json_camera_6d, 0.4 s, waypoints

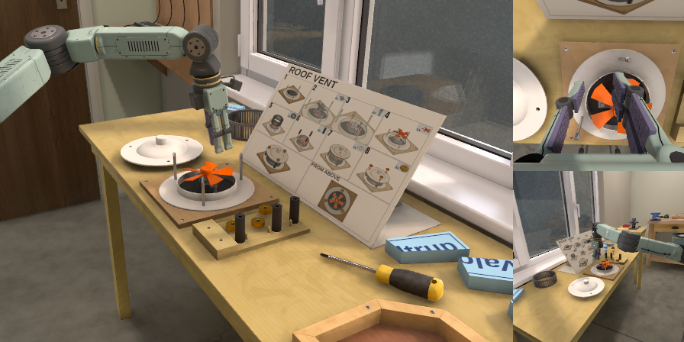R -95 -75 1296, 12 87 48, 52 35 -78, 40. Base. Camera 568, 1 -92 -40
{"arm": {"position": [-0.095, -0.075, 1.296], "rotation": [0.844, -0.344, 0.411, 0.522, 0.353, -0.776], "gripper": 0.040}, "base": [0.000, 0.000, 0.000]}

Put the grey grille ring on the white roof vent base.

{"arm": {"position": [-0.046, -0.147, 1.412], "rotation": [0.739, -0.635, 0.225, 0.538, 0.356, -0.764], "gripper": 0.040}, "base": [0.000, 0.000, 0.000]}
